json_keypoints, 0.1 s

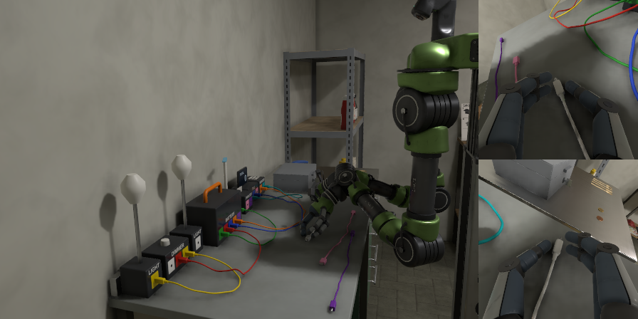R 430 -286 25, 23 -86 -46, -83 -42 36, 21, tips 0 -19 145, 12 19 147, -12 19 146. L 403 135 25, 22 86 -46, 84 -41 -36, 20, tips 0 19 145, 12 -18 147, -12 -18 147. Base. Camera 148 1360 526, 36 -91 -20, -93 -36 -4
{"right": {"points": [402.4, -183.0, 80.4, 446.9, -277.3, 17.6, 412.8, -294.4, 32.4], "thumb": [0.0, -19.4, 145.4], "index": [11.5, 18.8, 146.5], "middle": [-11.5, 18.5, 146.1]}, "left": {"points": [376.1, 32.3, 80.5, 419.5, 127.1, 17.9, 385.8, 143.6, 32.3], "thumb": [0.0, 19.4, 144.9], "index": [11.5, -17.8, 146.8], "middle": [-11.5, -17.8, 146.7]}, "base": [0.0, 0.0, 0.000]}

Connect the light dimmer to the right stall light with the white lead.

{"right": {"points": [403.2, -183.3, 71.8, 444.3, -279.3, 10.5, 417.3, -292.9, 22.1], "thumb": [0.0, -14.4, 145.4], "index": [11.5, 13.8, 146.5], "middle": [-11.5, 14.6, 146.1]}, "left": {"points": [376.0, 31.8, 72.2, 416.4, 128.1, 10.7, 389.0, 141.5, 22.5], "thumb": [0.0, 15.4, 145.9], "index": [11.5, -12.8, 146.8], "middle": [-11.5, -12.8, 146.7]}}
